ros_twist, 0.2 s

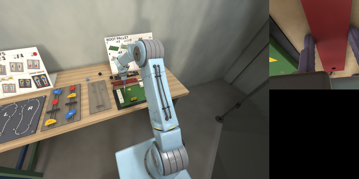R 622 28 874, 0 -5 -100, 100 -7 0, 44. Camera 15 158 1448, 65 -23 -73, -34 -94 0

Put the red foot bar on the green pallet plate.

twist: {linear: {x: 0.000, y: 0.000, z: 0.000}, angular: {x: 0.00, y: 0.00, z: 0.00}}
gripper: {position: 0.034}
